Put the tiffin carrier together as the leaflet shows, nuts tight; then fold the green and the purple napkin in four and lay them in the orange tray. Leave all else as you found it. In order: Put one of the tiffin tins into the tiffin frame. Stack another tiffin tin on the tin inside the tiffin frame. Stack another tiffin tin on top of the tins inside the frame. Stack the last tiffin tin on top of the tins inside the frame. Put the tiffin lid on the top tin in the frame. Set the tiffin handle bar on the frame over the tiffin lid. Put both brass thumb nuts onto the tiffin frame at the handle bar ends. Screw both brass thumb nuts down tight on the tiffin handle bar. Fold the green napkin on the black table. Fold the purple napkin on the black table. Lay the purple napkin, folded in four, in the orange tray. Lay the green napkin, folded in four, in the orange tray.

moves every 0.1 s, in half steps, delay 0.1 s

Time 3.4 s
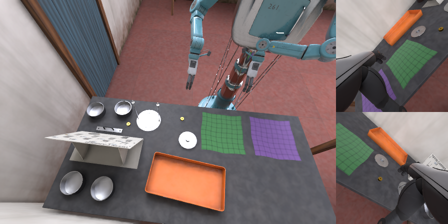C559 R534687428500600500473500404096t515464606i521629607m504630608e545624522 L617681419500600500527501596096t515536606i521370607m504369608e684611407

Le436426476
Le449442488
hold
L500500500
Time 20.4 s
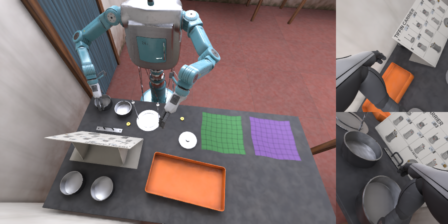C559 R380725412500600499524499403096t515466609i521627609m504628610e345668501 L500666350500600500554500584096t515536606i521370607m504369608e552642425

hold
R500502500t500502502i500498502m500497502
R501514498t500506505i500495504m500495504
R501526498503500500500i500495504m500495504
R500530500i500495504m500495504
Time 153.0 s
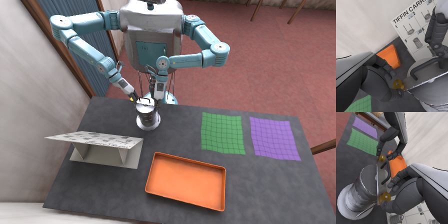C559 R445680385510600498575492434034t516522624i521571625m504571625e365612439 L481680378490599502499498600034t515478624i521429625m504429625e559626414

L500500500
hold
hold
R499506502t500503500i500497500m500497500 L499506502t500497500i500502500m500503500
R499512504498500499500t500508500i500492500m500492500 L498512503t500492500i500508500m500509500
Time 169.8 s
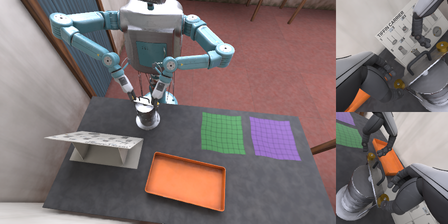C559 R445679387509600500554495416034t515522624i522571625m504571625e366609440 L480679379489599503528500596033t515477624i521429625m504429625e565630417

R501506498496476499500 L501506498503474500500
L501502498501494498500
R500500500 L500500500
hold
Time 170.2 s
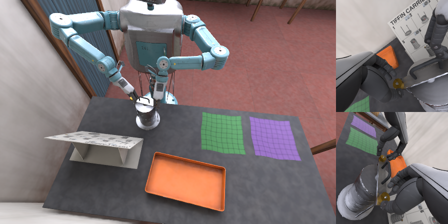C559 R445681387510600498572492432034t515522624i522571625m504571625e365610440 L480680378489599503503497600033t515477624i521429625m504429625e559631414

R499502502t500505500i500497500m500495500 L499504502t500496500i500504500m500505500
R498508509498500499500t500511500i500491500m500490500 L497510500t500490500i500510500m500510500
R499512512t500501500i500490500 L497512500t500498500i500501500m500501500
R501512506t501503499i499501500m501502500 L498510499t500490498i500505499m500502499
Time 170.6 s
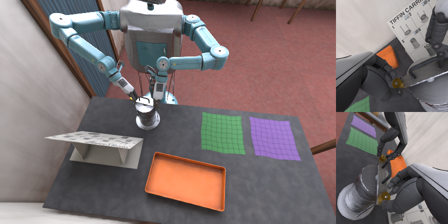C559 R444681388510599498572491431024t514526625i522566625m504565625e364610441 L480682379490599503503497600022t515472624i521435625m504435625e559632414

Rt502505499i499503500m501505500 L501508498t501484495i499510497m500504498
Rt501511498i499498499m500499499 Lt501485496i499510497
R500502500t501511498i500495499 Lt501485496i499510497m501504499
Rt501511497i500495499 Lt502484495i499511497
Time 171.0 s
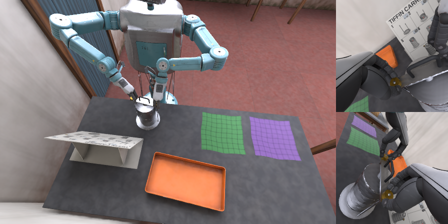C559 R444683388510599498572491432021t515529624i521565624m504565625e364611441 L480683379490599503504497600018t515469623i521436625m504437624e559632414

Rt501511498i500495499m500498500 Lt502482495m500504499
Rt501512497i500494499m500498500 Lt502481494i500513496
R503500500503514500500t502513496m500497499 L500502500498514499500t502480493i500514495m500506498
R503502500506542499500t502514496i500492498m500496499e502514494 L500502500496542499500
R504502498507568500500t502515496i499491498m501495499 L500502500493568502500
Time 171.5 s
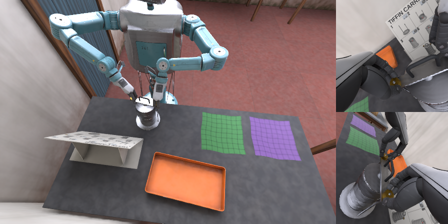C559 R444683389510599498567492426018t514530624i521564625m504564625e364612440 L480683379491600503511498599016t515468623i522437625m504437624e561633415

R501502496507590498500t503516495i499491497m501495498 L500502500492588504500
R501500496508598496500t503517495i499490497m500494498e541508466 L500502503492596504500e547488524
R501500496508592496500t503519494 L500502503492590504500
R498500496507584498500t503520494i500490497 L499502502492582504500m501508498
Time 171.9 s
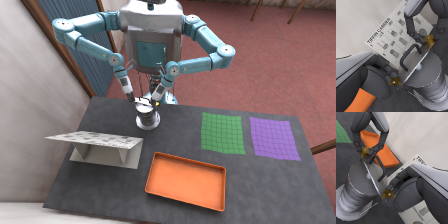C559 R445683388511599498510497401018t514530624i521563625m504563624e371614434 L480683379491600503568504573016t515467623i522437625m503436625e570631420

R498500496507580498500t504522493i500490497e562494465 L499502502492580504500
R498502496508580499500i499489496m501494498 L498502499490580503500e486534495
R500502497508580499500t504523492 L499502502490580503500e471552488
R498502499508588499500t503524492i499488496m501492498 L502502501492588501500
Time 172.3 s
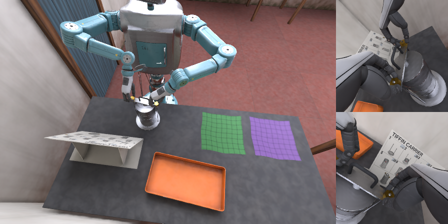C559 R445683388511599497453503412017t515531624i521562624m504563625e385613428 L480683379490600502597509523016t515467623i522437625m504436626e568638419

R497502500511600499500 L500502503490602503500
R497502500512608497500e572522475 L500502503490610503500
R497502500512608497500e567516481 L500502503489610504500t502482494m501508496
R498502503510598497500t503522492i500490497m500493497e557506488 L500502503490600503500
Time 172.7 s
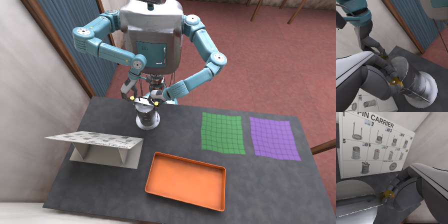C559 R444683387510599497410508458017t515530624i521562624m504562625e396616423 L481683379490600502591510461016t515467623i522436625m504436626e557642414

R498502503510582497500t503521492i500491497e549490495 L500502503492584501500e409476480
R499502502507552498500t502521493m500494498 L500502503496556499500
R500502500501522498500e512490501
Rt502519494i499493498m500495498 L502502504498506499500
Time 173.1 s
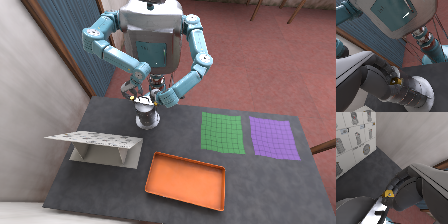C559 R444683387510599498402510518017t516530624i522561624m504562625e406615422 L481683379489599503552508415016t516467623i522437625m504436625e538638409

Rt502521493i499492498m500494498
hold
Rt502519494 Lt502483494i498512496
R500500500t501509498i500496499m500497499 L502500501t501492498i499505499m500503499
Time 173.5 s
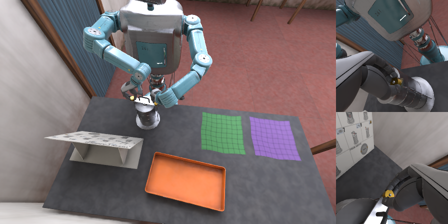C559 R444683387510599497402510518017t516530624i521562624m504562625e407615422 L481683379489599502551507415016t515468623i522437625m504436625e539638409

Rt500499500i500500499m500501500 L502498501t500501500i501500500m500499500
R500492500t500499500i500501500 L500492500i501499500m500499500
R500484500t500499500i500502500m500502500e500484503 L500484500t500501500i500499500m500498500
R502476501497478500500t500498500i500502500m500502500e497464510 L500476500502480497500t500501500i500498500m500498500
R502474501494450501500t500496500i500504500m500504500e487456513 L499472502505452496500t500503500i500496500m500496500
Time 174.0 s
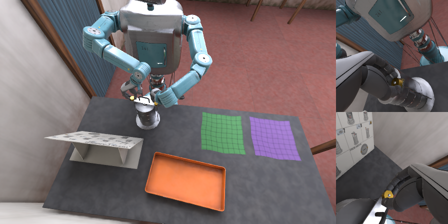C559 R444680387510599497402511516021t516528625i522564624m503564625e406611423 L480680379490599502553507415020t515470623i522435625m504434626e540637410

R501480498494424501500t500494500i500507501m500506500 L502480501510424497500t500506500i499495500m500495499
R501492498493404502500i500505501 L500492500511404499500t500506501
R503496500490394503500 L500498500512394497500t500505501e602496531
R502500501488394503500i500501500 L499500502512392497500i500499500m501499500
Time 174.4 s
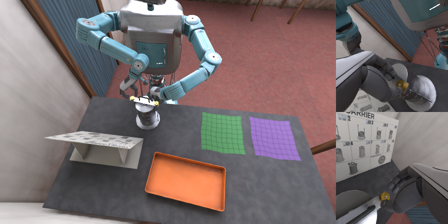C559 R444677387510599498406509467032t515523625i522570625m503570625e400606426 L481677379491600503587509451030t515475624i522430625m503430625e553638412

R502500501489400501500m501501500 L497500500510398497500
R502500501490408503500 L498500499508406499500
R500500500490414503500i499501500 L498498499508412499500
R499500502493416502500e430508532 L500500500508416499500
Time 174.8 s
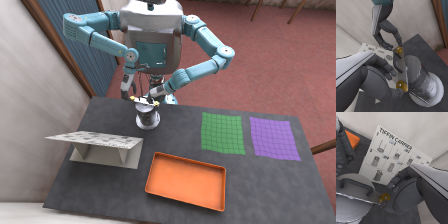C559 R445677387510599498461502408034t515522625i522571625m504571625e381605432 L480677379491600504595508532033t515477624i522429625m504429625e570632420

R499500502493418502500 L500500500508416499500e505494504
R502504501492412501500 L498504499508410499500e488524493
R502512501492404501500 L498510496510402497500
R499514502492406501500e461508528 L499512494508404499500
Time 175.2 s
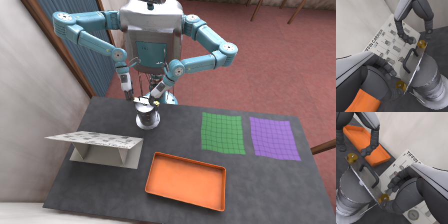C559 R445677388509600498516496401034t515522625i521571625m504571625e371607437 L480678379490599504564503577033t515477624i522429625m504429625e570632420

R497516500492418501500 L498514496507416498500
R501512498493444500500 L501514498506440499500
R501506498496474499500 L501508498503472500500
hold
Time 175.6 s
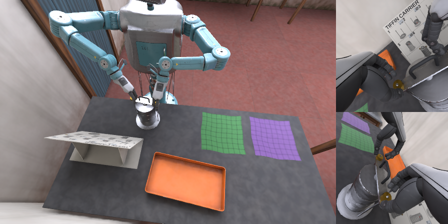C559 R445681388510599497569491428034t515522625i521571625m504571625e365608441 L480681379489599503508498600033t515477624i522429625m504429625e560634415

R500500500
hold
hold
hold
R500506500t500504499i500498500m500498500 L499506502498500499500t500497500i499501500m500502500
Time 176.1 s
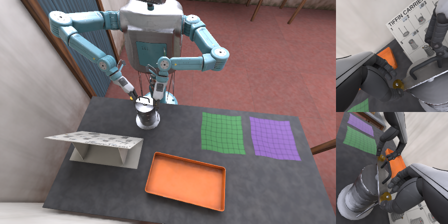C559 R445681388510599497569491429034t515522625i521571625m504571625e365608441 L480681379489599503507498600033t515477624i522429625m504429625e560634415

R499510502t500506499i500492500m500492500 L498512503t500494500i499507500m500508500
R497510500i500490500m500490500 L499512502i500510500m500510500
R500508500t500503500i500495500m500496500 L502508501501500498500t500495500i500504500m500504500
Rt500499500i501500500m500501500 Lt500501500i500504500m500504500
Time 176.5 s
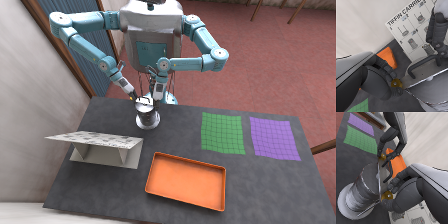C559 R444682388510599497569491429022t516527624i521563625m504563625e365609440 L480682379490599502507498600021t515473625i521436625m504437625e560635414

Rt500507498i500496498m500500499 L500504500t500492498i500504499m500501499
Rt501512497i500493498m500497499 Lt501484495i499510497m500504498
Rt501514497i499492498m500496499 L500502500t502477492i499513495m500506497
Rt501514497i500492498
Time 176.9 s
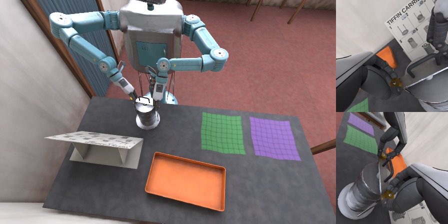C559 R445683388510599497569491428019t516528624i521562625m504563624e365609440 L480683379490599503507498600018t515471624i521437625m504438624e559635414

R500500500502504501500t501515496i500490497m500495499 L500500500500504500500t503478493i500514495m500506498
R500502500504526501500i500489497e494516498 L500500500497526500500
R500502500507554498500t500516495i499488496m500494498 L500500500494550501500i499515495
R500502497507578498500t501517495i499488496m500493498 L500502503493572502500
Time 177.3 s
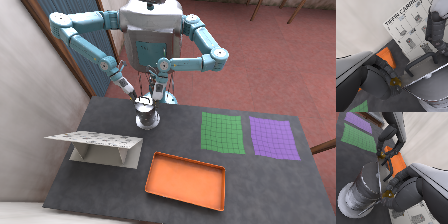C559 R445683388509600498559493420017t515530624i522561625m504563625e365612440 L480683379490600503520499598017t515470624i522437625m504439624e563635416

R498502496508594499500t503519494i499487495m500492497 L500502503492588504500
R498500496510596497500t504521493i499486495m500491496e552502462 L502502501492590504500e540496521
R497500498510592497500 L502502501490586503500
R497500498508588499500i498487495m501492497 L502500501490582503500t501480493
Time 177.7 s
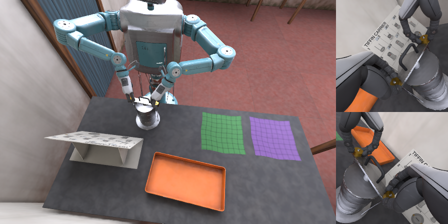C559 R445683388510599498498499400016t515530624i522559625m504562625e374613432 L480683379490599503573505568016t516469624i521436625m504439624e571635420

R497500500508588499500e568498464 L502502501492580504500
R497500500508588499500 L502502501493582502500
R496502502510594497500t503521493i499490496e575496472 L502502501492588501500t500482494i499518494m501507497
R496502502510594497500 L502502501490590503500
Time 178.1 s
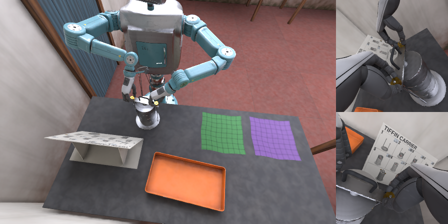C559 R445683387511599497438505422016t515529624i520557624m505563625e389613426 L480683379490600502598509515016t517468623i521435626m504438625e567639418

R494502501510584497500t502521493i500495498m499489496e556508483 L503502502492580504500
R496502502508562499500t499517494i501499500m499488495 L504500501496560502500
R499500502503532500500t499508498i500497500m500497500 L504500501498530499500
Rt498490504i501508503m500508504 L502500501498510499500
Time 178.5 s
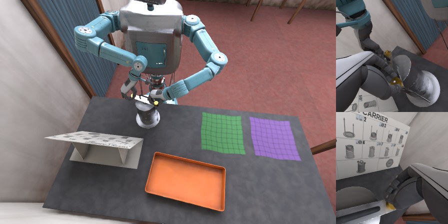C559 R444683388510599498407509465000t517543620i521553623m504553621e398615423 L480683380489599503593511465017t516468623i520435626m504438625e558641414

R501500498500500500500t498490504m500509505 Lt499483494i500519493
Rt498491503m500506502
R500500500t499495501m500501500
Rt499498500 L503500500
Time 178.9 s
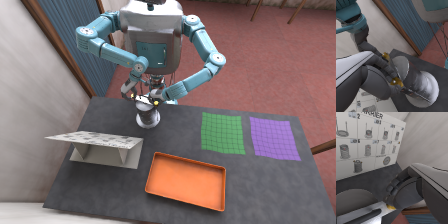C559 R444683387510599498406509466013t516534624i521561625m504562626e398615423 L480683380490599502592510463017t514468623i521436626m504437625e558641414

hold
Rt500496500i500504500m500504500 L500500500t501489497i499511497m500505498
R500498500t500489500i500510500m500509500 L500498500t500498500i500502500m500501500
R500494500t500488500m500509500 L500494500t500501500i500499500m500499500
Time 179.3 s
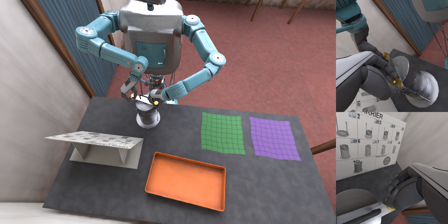C559 R444683387510599497406509466018t515530624i521563625m504563625e398615423 L480683380490599502592510463017t514469624i521436626m504437625e558641414

R500486500t500493500 L500486500t500501500i500499500m500499500
R502480501499490502500t500498500 L500478500502490501500t500502499i500499499m500498499
R502474504496466502500t500501500 L500472500506460499500t500502500i500498500m500497500
R502474507493442502500 L500476503508434496500t500506500i500494500m500493500
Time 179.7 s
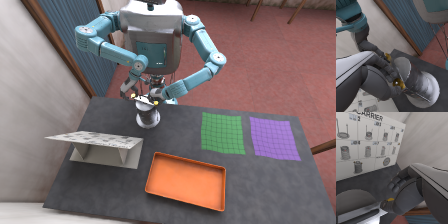C559 R444680388510599497409508460034t515521624i521571625m504571625e396612424 L480680380490599502595510469021t514471623i521434625m504435625e561639415

R501486508493430502500 L499486502510418497500t501506501e556464523
R501496508493426502500 L499496502508414499500i500497500e549454522
R502500507493426502500 L499500502508414499500
R502500507492428501500e442496526 L499500502508416499500
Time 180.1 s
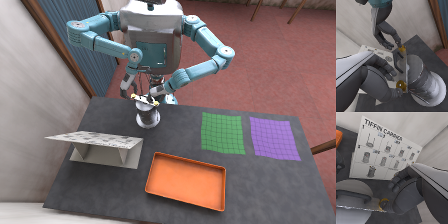C559 R444677389510600497440504420034t515522624i521571625m504571625e385610428 L480677380491600502596508528033t515477624i521429626m504429625e570631420

R501500506492428501500 L499500502510416497500e502492501
R499500504493424502500 L498504499510410497500e486530492
R500500503493418502500 L498510496510402497500
R502504501493412502500e434516540 L499512494508404499500
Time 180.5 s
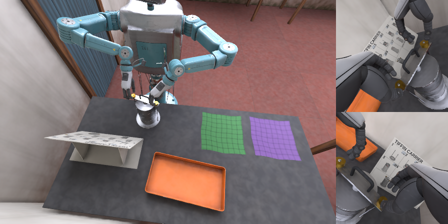C559 R445677390510599497492498400034t515522624i521571625m504571625e371611435 L480678380491600504560503580033t515477624i521429626m504429625e568633419

R499510502492406501500 L498514496507414498500
R499514502492412501500e457510533 L500512497506440499500
R499518502493424502500e477500520 L501506498503472500500
R501512498494448501500e490498510 L503502500
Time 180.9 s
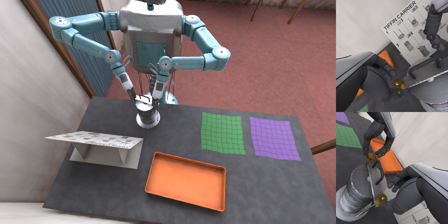C559 R445679391510600497554493416034t515522624i521571625m504571625e362613441 L480680379490599503511498599033t515477624i521429626m504429625e560634415

hold
hold
R500500500500500500500
R500502500
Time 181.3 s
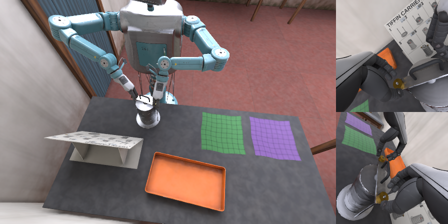C559 R445680391510599497567491426034t515522624i521571625m504571625e362613442 L480680379490599503510498599033t515477624i521429626m504429625e560634415

hold
hold
hold
L502502501
hold
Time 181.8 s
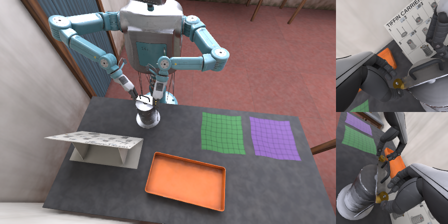C559 R445680391510599497567491426034t515522624i521571625m504571625e362613442 L480681380490599503510498599033t515477624i521429626m504429625e560634415

hold
R500498500
R501490506
R503484510
R504496511499500502500
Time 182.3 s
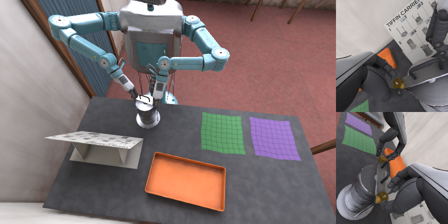C559 R445680391510599497567491426034t515522624i521571625m504571625e362612442 L480681380490599503510498599033t515477624i521429626m504429625e560634415

R504512508
R504512505500500500500
hold
R500500500
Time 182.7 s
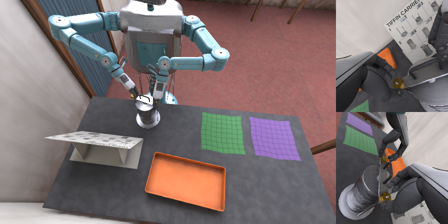C559 R446680393510599497567491426034t515522624i521571625m504571625e362613442 L480681380490599503510498599033t515477624i521429626m504429625e560634415

hold
R498502499t500503500i500498500m500497500 L500500500500504500500
R498508499t500509500i500492500m500495500 L497498500497528500500
R498514499t500505500i500490500m500495500 L494498501496554502500
R500512500t500505500i500495500m500495500 L497500500493578502500
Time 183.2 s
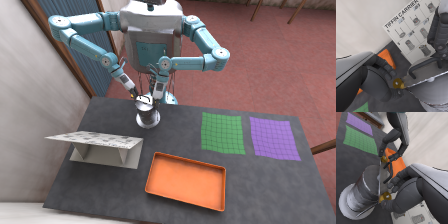C559 R445681393510599496567491426025t515527625i521566625m504567625e361614442 L479680380490599503524499597033t515477624i521429626m504429625e564635416

R500508500t500499500i500497500m500495500 L500500500492592504500
R500506500t500504499i500498499m500499499 L503500500492586504500
Rt501512497i499493498m500498499 L501498498492568504500
Rt501519494i499489496m500496498 L498498499495540504500
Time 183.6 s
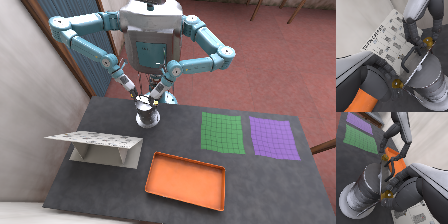C559 R445683393510599496567491426020t515528624i521562625m504564625e361615442 L479680380491599504575505566033t515477624i521429626m504429625e571636420

Rt502521493i499488496m500495498
Rt502521493i499487495m500494497
R500500497500504500500t502522493i499485495m500493498
R500500497503526500500
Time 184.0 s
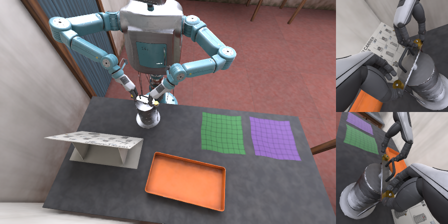C559 R445683393510599497566491426017t515530624i521561625m504563624e361615441 L479680380490599503582507557033t515477624i521429626m504429625e571637420

R500500497504550498500
R500502497505570496500e523510477
R500502497508584496500t506521493i499488496m501493497 Le500492500
R498500496508592496500t509519494i499490496m501494497
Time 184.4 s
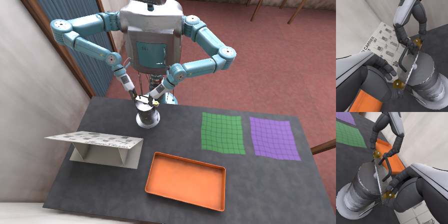C559 R445683393510599497533493406017t509530624i522560625m504564625e366616437 L479680380490599503582506557033t515477624i521429626m504429625e571636420

R497502498508592496500t510513497i499494498m500495498
R498502499507580498500
R497502500506564499500t510515496i499493498m500494498
R499500502504538501500t509516495i499491497
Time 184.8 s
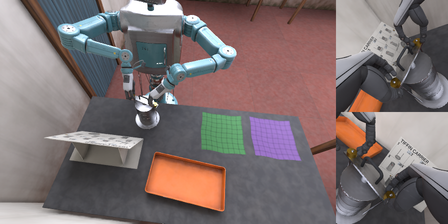C559 R445683392510599496473499404017t511530624i522560625m504564625e378617429 L479680380490599503582506557033t515477624i521429626m504429625e571636420

Rt506517495i499490497m501492497
Rt501514496m501491497
Rt500515495m501490496
Rt499515495 Lm500502499
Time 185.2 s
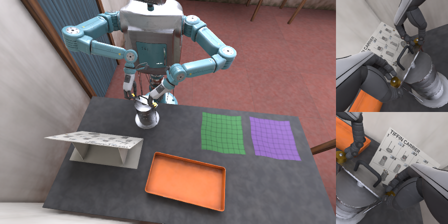C559 R445683392509600496462500408013t519533624i522557625m504564625e380617428 L479680380490599503582507557034t515477624i521429626m504427626e571636420

Rt499514496m500491497
Rt500507498i499496499m500495499
R499500502t501500500i500501500m501500500 L502498501
R499494502t500499500m500501500e498488503 L502494501m500503499
R499486502t500499500i500501500m500502500 L500484500m500501500
R500484500502486504500t500498500i500501500 L499490502499492492500
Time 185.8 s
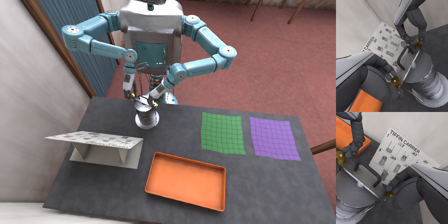C559 R445681392509600496462500408017t519531624i522560625m504566626e380616429 L479679380490599503582506557033t515477624i521429626m504430625e571635420

R503492500505460514500t500497500i500502500m500502500 L496510502496474482500
R504500498505434516500t499493500i500510500m500507500 L494518501495456481500m500499500
R503502500503416510500t498493500i500510500m500505500e449498527 L496508499497442490500
R500500503500414503500t497495500i499508500 L500504500500440497500
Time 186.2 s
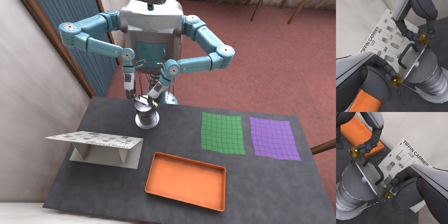C559 R445681392500600501504501400029t518525624i522567625m504571626e374614432 L479680380500600500563500578033t515477624i521429626m504429625e566632417

R500498503498422499500t498497500 L503504500501448498500m500499501
R500500500498446499500 L501504498500464500500
R500500497498476499500t499499500e487498510 L501504498500482500500
R501500498500494500500 L503502500
